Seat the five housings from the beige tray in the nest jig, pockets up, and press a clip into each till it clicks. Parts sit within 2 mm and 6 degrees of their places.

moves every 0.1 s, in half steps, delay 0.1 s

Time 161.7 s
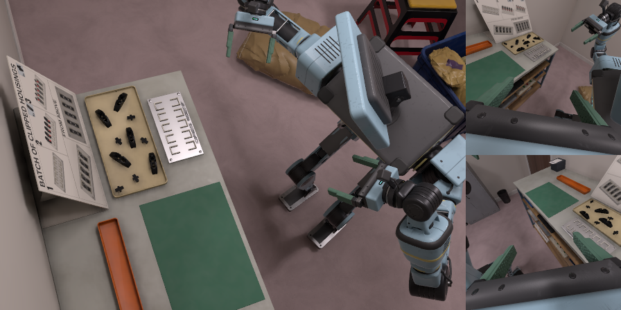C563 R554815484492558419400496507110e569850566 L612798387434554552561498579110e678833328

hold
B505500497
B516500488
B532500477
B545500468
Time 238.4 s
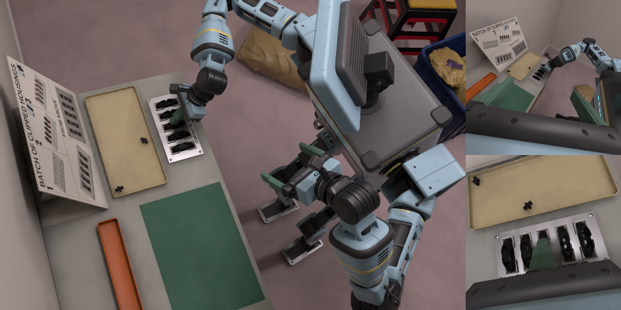C563 R502869459451586483466500594000e536809544 L565765379446554564576498565110e625798310

R500516500
R500518500
R500518500
R500522500
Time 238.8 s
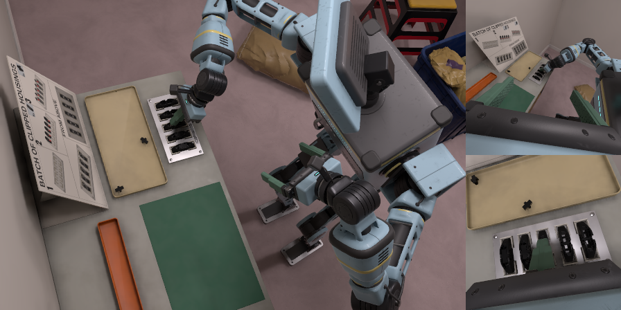C563 R502871459451585482466500594000e536810543 L565765379446554564576498565110e625798310

R500526500
hold
hold
R500510500
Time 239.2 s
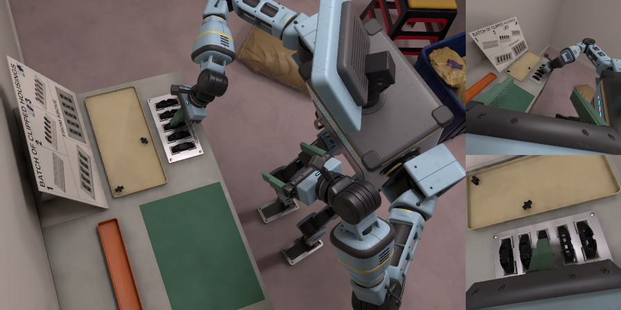C563 R502871459450585482466500594000e536810543 L565765379446554564576498565110e625798310

R500494500
R500474500
R496454496500498500500
R484456474500496500500
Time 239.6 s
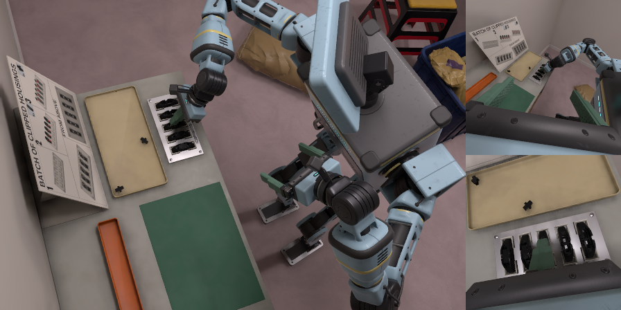C563 R502867458451586483466500594000e536808544 L565765379446554564576498565110e624798310

R466466444498494502500e468488456
R450486422498494502500e456494432
R442500412500494502523e454502420
R442508410500492502500e458508414
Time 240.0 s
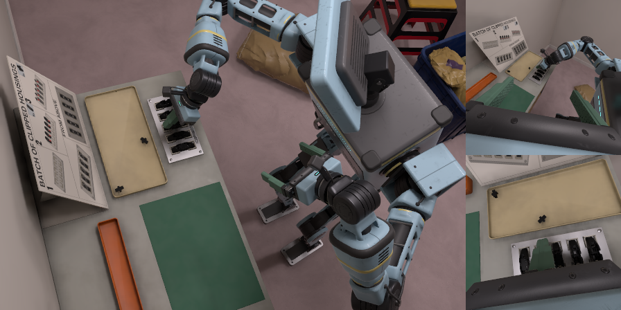C563 R493862446451585480462500593000e528807530 L565765379446554564576498565110e625798310

R442508410498490502500
R442510410498490502500
R442508408498490504500
R444510408498492504500
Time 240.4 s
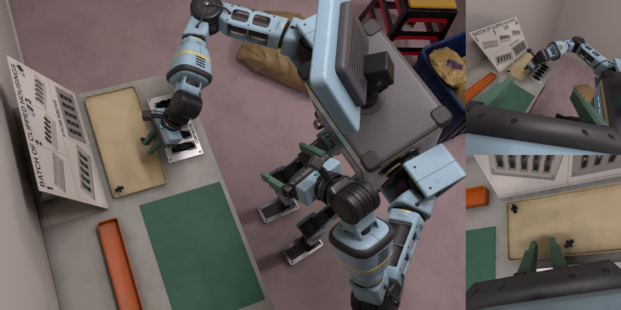C563 R480864426452584476456500590023e521810512 L565765379446554564576498565110e624798310

R444512412498492502500e486504410
R450516422498494502500
R458522436498494502500
R476532462
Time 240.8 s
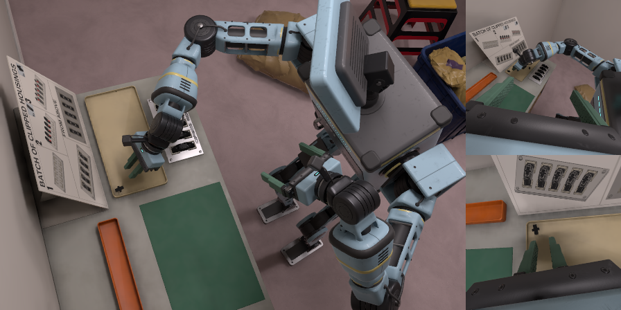C563 R469867408452583473451500587023e519812494 L565765379446554564576498565110e625798310

R488534484498498502500
R496524496
hold
R500500502
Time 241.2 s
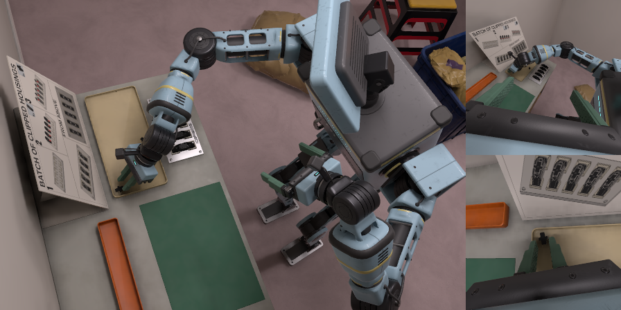C563 R466872404452583472450500586023e520814491 L565765379446554564576498565110e625798310

R500502502
hold
hold
R500508500
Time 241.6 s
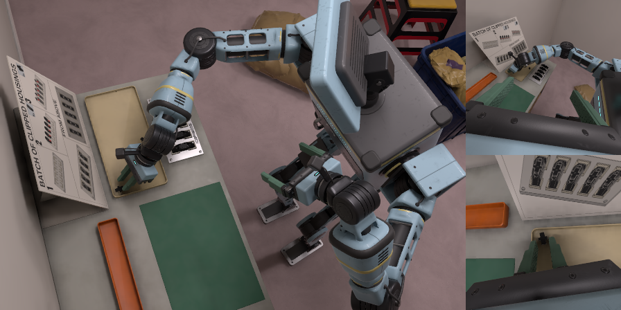C563 R466872405451583472450500586023e520814491 L565765379446554564576498565110e625798310

R498514498500502500500
R494516496
R490512494
R488508492
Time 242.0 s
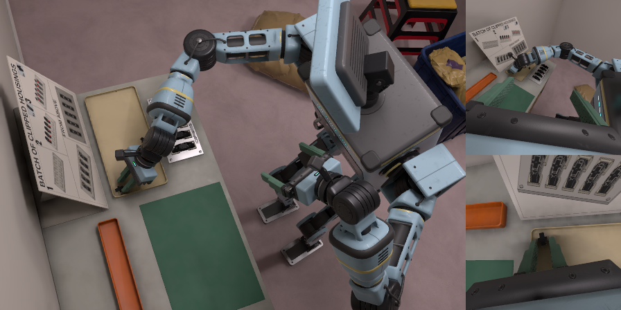C563 R465875404451583472450500587023e520816489 L565765379446554564576498565110e624798310

R488504492
R488502492
R490500494
hold
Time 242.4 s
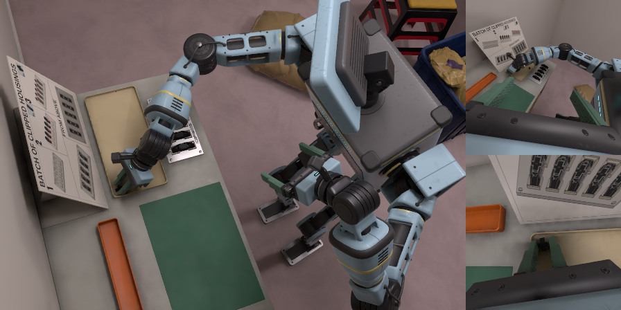C563 R463876403451583472450500587023e520816487 L565765379446554564576498565110e625798310

hold
hold
R498500500500500500489
hold
hold
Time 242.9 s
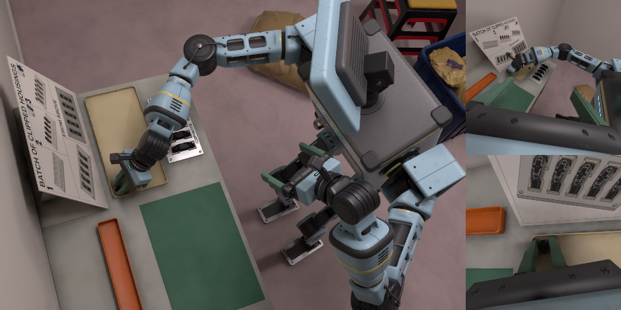C563 R462876402451583472450500587018e520816487 L565765379446554564576498565110e625798310

hold
R500498500
R500492500500500500493
R500482500
R500470500
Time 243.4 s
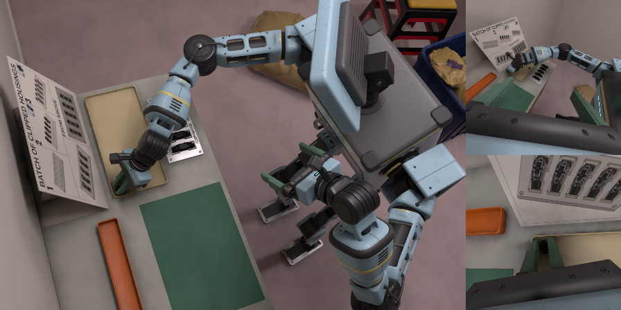C563 R462875402451583472450500587018e520816487 L565765379446554564576498565110e625798310

R502464500500500500504
R502476500
hold
hold
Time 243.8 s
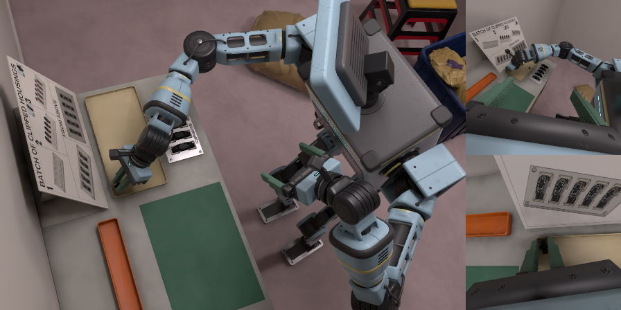C563 R463869402451583472450500587018e520813487 L565765379446554564576498565110e625798310

hold
hold
R502478506
R508460516
R522466542500502500500
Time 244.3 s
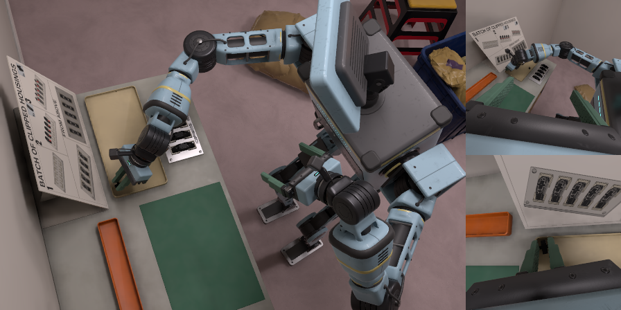C563 R463867402451583472450500587018e520813488 L565765379446554564576498565110e625798310

R538484570500506500500e500482576
R548492594502508500500
R553496606502508498500
R557500614500508498500
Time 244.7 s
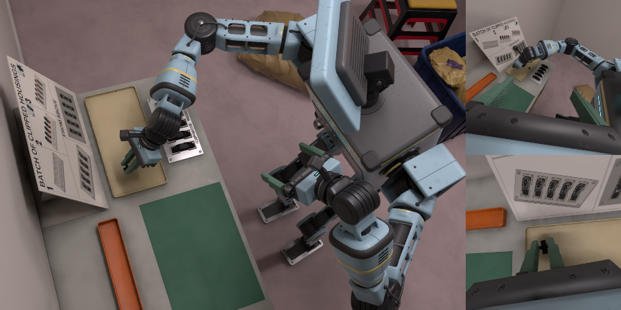C563 R472862419450582474454500589018e521809510 L565765379446554564576498565110e625798310

R559498616500508498500
R559500614502508500500
R559500614502510500500e547488602
R557500610502510498500
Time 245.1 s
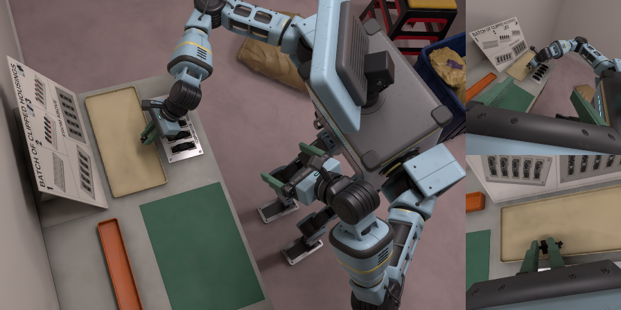C563 R483861440449583477459500591018e527808528 L565765379446554564576498565110e625798310

R555500606500508498500
R550506592500506500500
R540514574500504500500
R524528544502504498500
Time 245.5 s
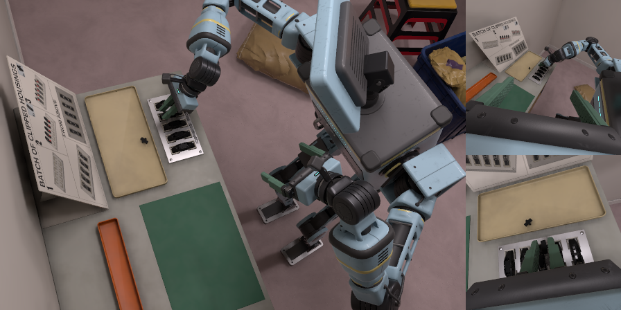C563 R495861463447582480464500593018e540806548 L565765379446554564576498565110e625798310

R508534518
R502524504
R500510502
hold
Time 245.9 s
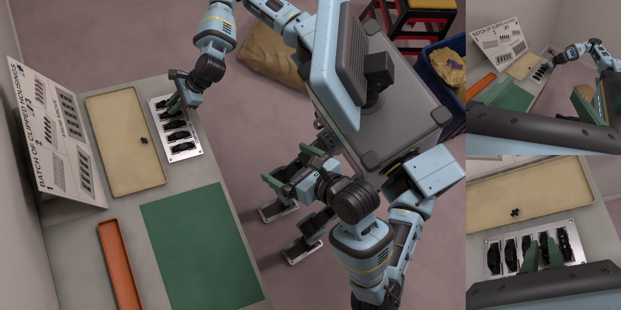C563 R499867469448583481466500594018e544807553 L565765379446554564576498565110e625798310

hold
R500506500
R502512500
R502512500
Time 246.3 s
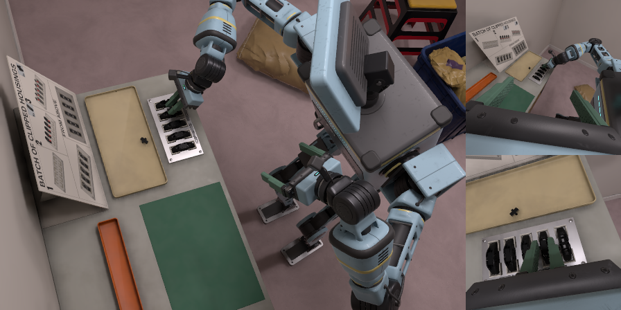C563 R499868469448583481466500594018e544807553 L565765379446554564576498565110e625798310

R500510500498500502500
hold
R498504500500500500500
R496502500
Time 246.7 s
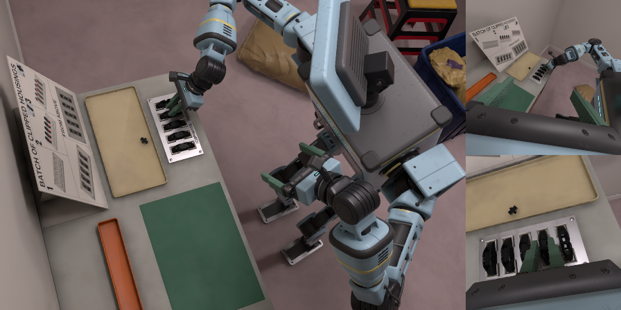C563 R499870469447583481466500594018e545808553 L565765379446554564576498565110e625798310

R496502500
R496502498
R496502498
R500502500
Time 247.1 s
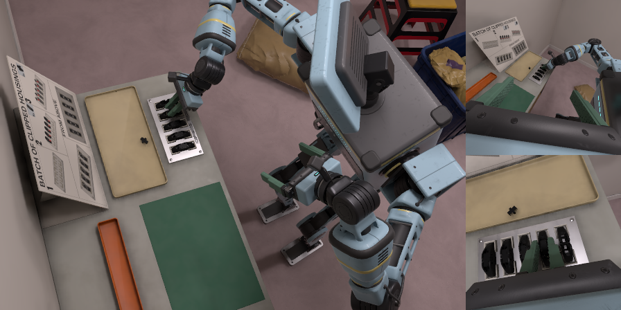C563 R498870469447583481466500594018e544808552 L565765379446554564576498565110e624798310

R502502500
hold
hold
hold
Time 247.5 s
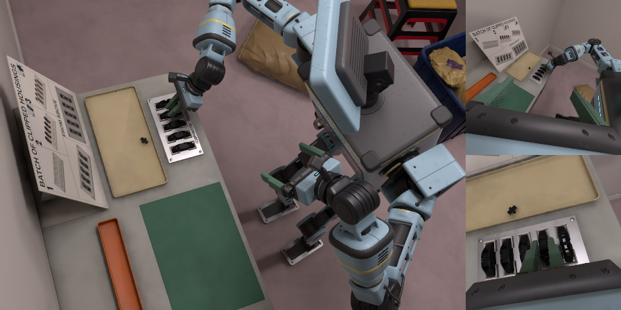C563 R499870469447583481466500594018e544808552 L565765379446554564576498565110e624798310

R500504500
R500506500500500500510
R500504500500500500507
R500502500
hold
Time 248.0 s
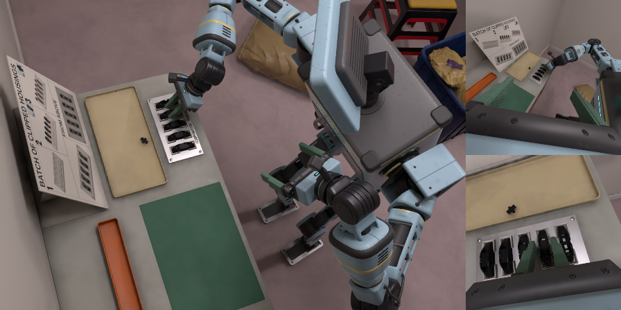C563 R499871469447583481466500594028e544808552 L565765379446554564576498565110e625798310

R500498500
R500490500
R498484500
R498488500
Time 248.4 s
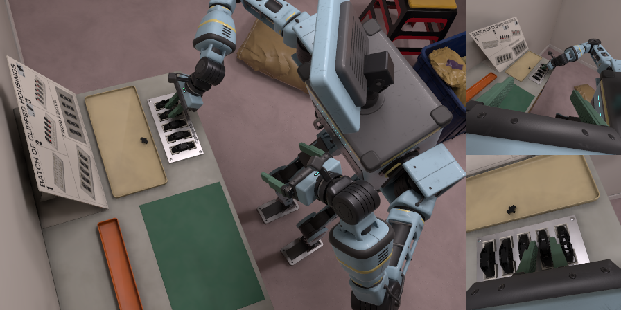C563 R499870469447583481466500594025e544808553 L565765379446554564576498565110e625798310

hold
hold
R500500500500500500475
hold
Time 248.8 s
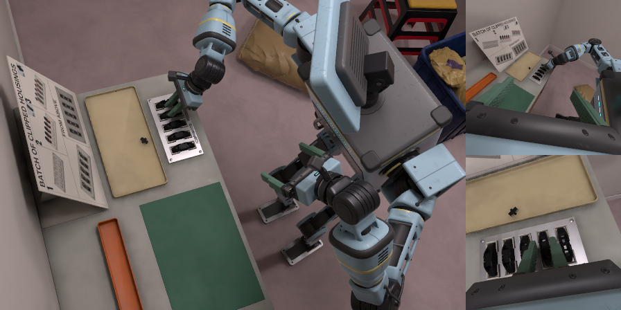C563 R498869469447583481466500594019e544808553 L565765379446554564576498565110e625798310

hold
hold
R500502500
R500508500
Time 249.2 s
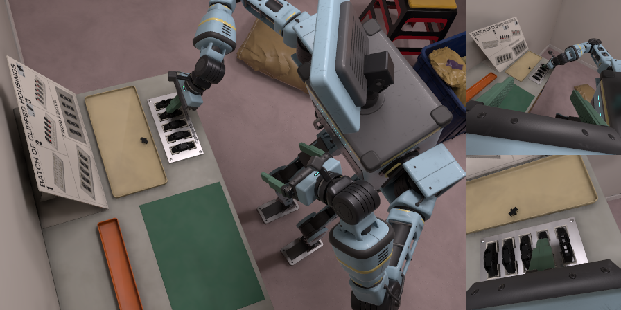C563 R498869469447583481466500594000e544808553 L565765379446554564576498565110e625798310

R500516500
R500518500
R500518500
R500522500
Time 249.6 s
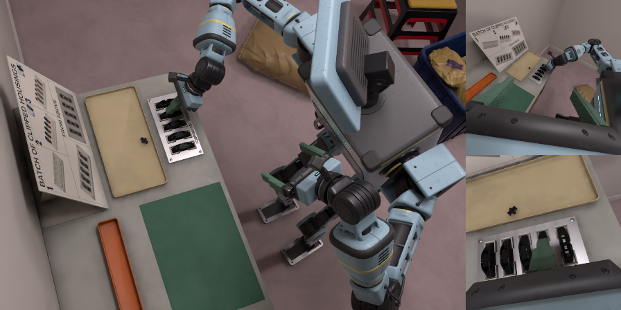C563 R498870469446582481466500594000e544808552 L565765379446554564576498565110e625798310

R500526500
hold
hold
R500510502
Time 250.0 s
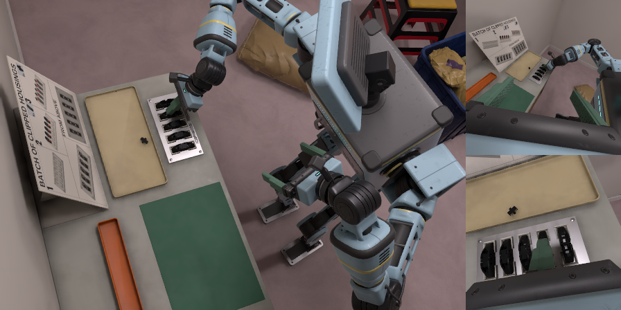C563 R498871469446582480466500594000e544808552 L565765379446554564576498565110e625798310

R500494502
R500474500
R498456498500504498500
R488456484500520498500e472488472
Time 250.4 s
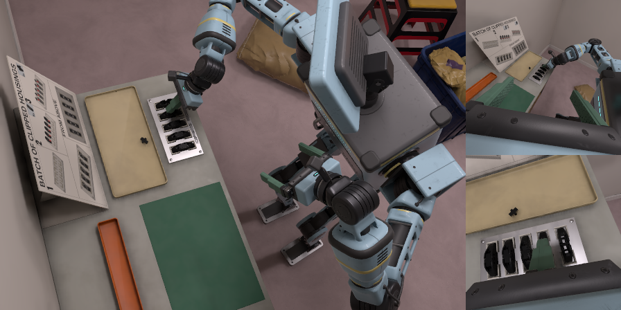C563 R498866469447583481467500594000e544807553 L565765379446554564576498565110e624798310

R474466468500538498500
R462482458502548498500
R462500456502550496533
R464506456500550496500
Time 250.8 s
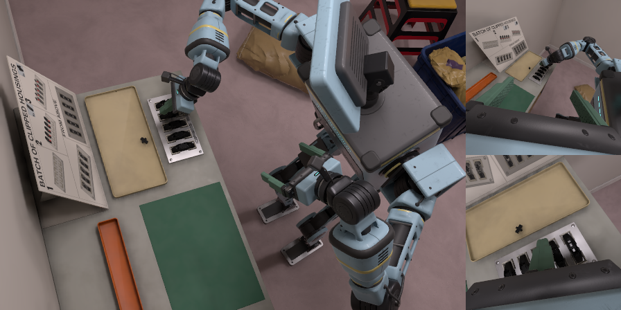C563 R491862461446584500499500600006e532808537 L565765379446554564576498565110e624798310

R466508458500550496500
R464508456500550498500
R464510454500550498500e466506404
R466514454500548498500
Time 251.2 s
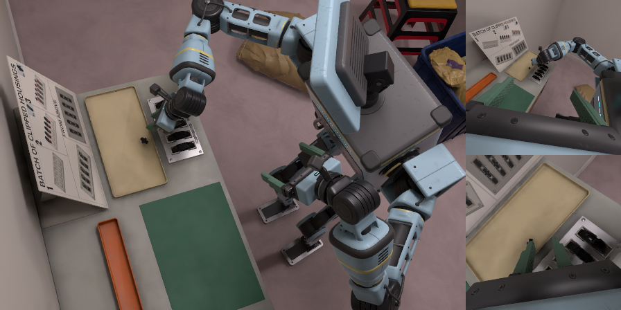C563 R484863452450585517532500595033e524810521 L565765379446554564576498565110e624798310

R470516456498542498500
R480524470498530498500
R490530486500516500500
R498522498500506500500
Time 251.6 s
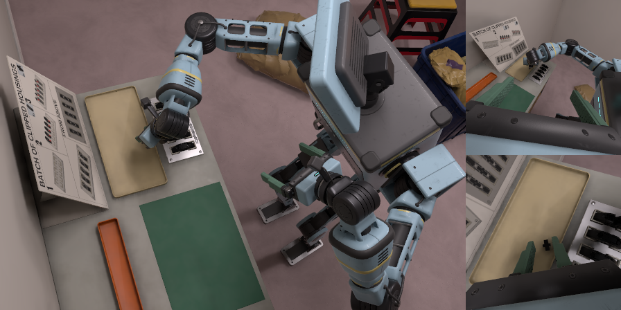C563 R478869445458586530558500582033e520813502 L565765379446554564576498565110e624798310

R500508500
hold
hold
R500504504500500500493
R500508508500498500500
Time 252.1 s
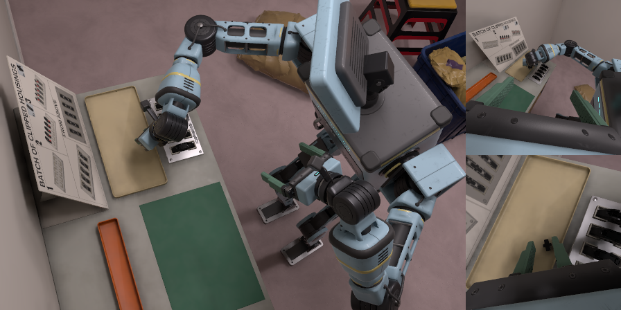C563 R478870445458586530558500582033e520814503 L565765379446554564576498565110e624798310

R502518508
R500524504
R500524500
R500518498
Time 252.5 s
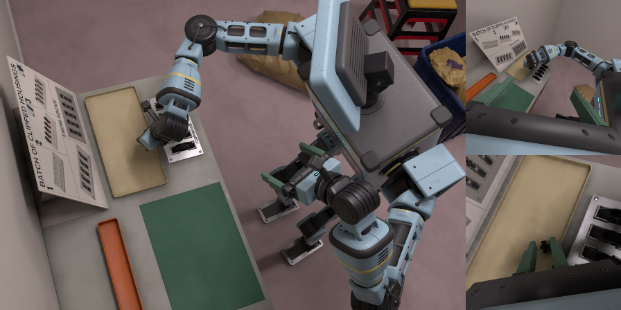C563 R478874446458586529557500582026e520816503 L565765379446554564576498565110e624798310

R500512500
hold
hold
R500500500500500500486
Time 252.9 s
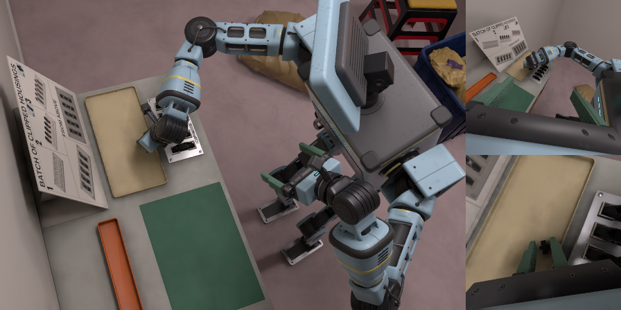C563 R478876446458586529557500582026e521817503 L565765379446554564576498565110e624798310

hold
hold
hold
R500498500500500500493
R500492500
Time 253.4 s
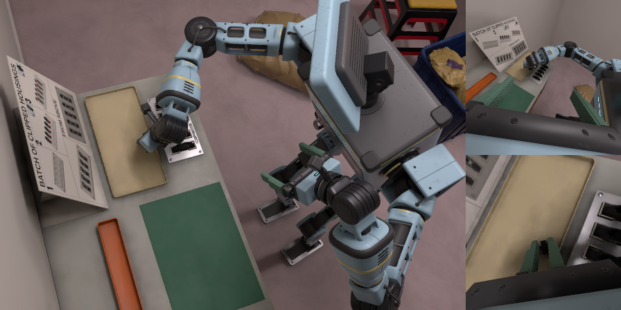C563 R478876446458586529557500582018e521816503 L565765379446554564576498565110e624798310

R500482500500500500504
R500470500
R500464500
R500474500
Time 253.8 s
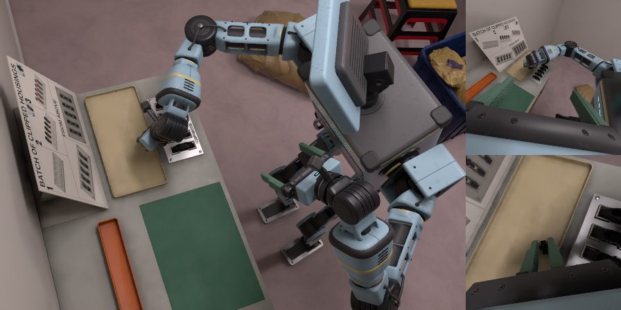C563 R478872446458586529557500582018e520815504 L565765379446554564576498565110e624798310

hold
hold
hold
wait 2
R502482502500496500500
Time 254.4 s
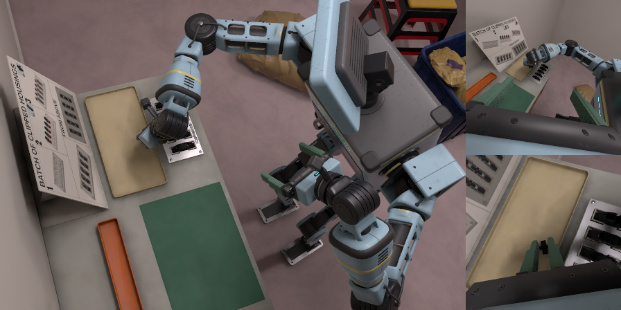C563 R478869446458586530557500582018e520814504 L565765379446554564576498565110e624798310

R504464510500490502500
R512466532498478502500
R522480552500464500500e518478588
R528490562500454500500
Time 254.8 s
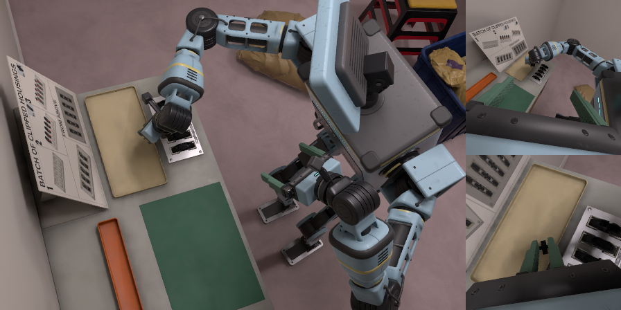C563 R480863449455586525550500587018e521811510 L565765378446554564576498565110e624798310

R528494560500450500500
R528496558500450500500
R528498556500450498500
R528498558500450498500
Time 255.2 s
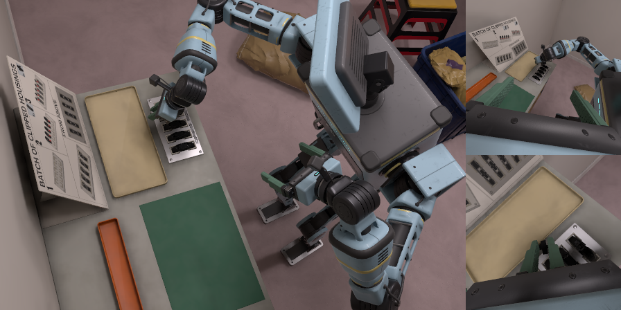C563 R487862463449586505511500599018e532807538 L565765379446554564576498565110e624798310

R530500558500452500500
R532506556500456500500
R528514552500460500500
R516526532500474500500
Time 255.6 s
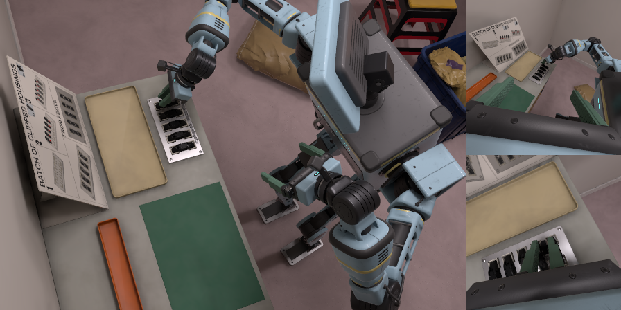C563 R493862474450586490480500598018e544806553 L565765379446554564576498565110e624798310

R506532512500486500500
R500522502
hold
hold
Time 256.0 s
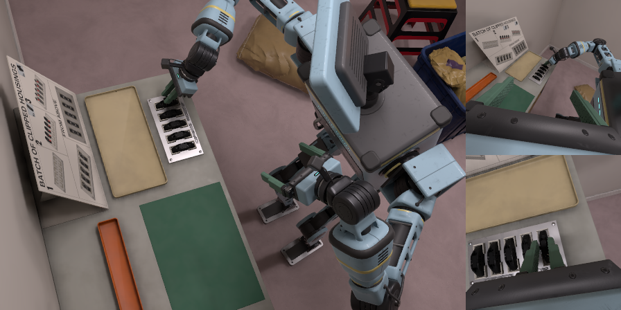C563 R495867479452586483466500594018e550805558 L565765379446554564576498565110e624798310

hold
R500506500
R502512500
R502512500
